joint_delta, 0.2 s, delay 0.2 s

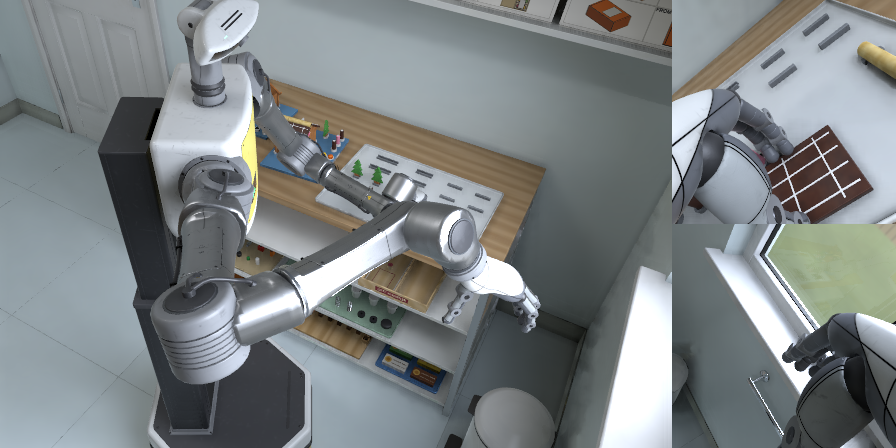R joints 78 108 -66 128 86 -61 46, 543 -445 495, 0 0 -100, 100 0 0, 104, tips 9 -10 133, 25 112 135, 7 113 135, -11 113 131. L joints 18 25 -41 96 -7 -100 100, 576 274 25, 1 1 -100, -52 -85 -2, 57, tips 13 -16 134, 26 -88 135, 7 -90 135, -10 -44 64. Torso joints 842. Base. Camera 251 -1039 1265, 5 72 -69, 100 -3 4

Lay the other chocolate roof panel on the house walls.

R500501500501500501500500t500500500 L510509506537512463490485t501480496i499508499m500510498r499498496 B500500500
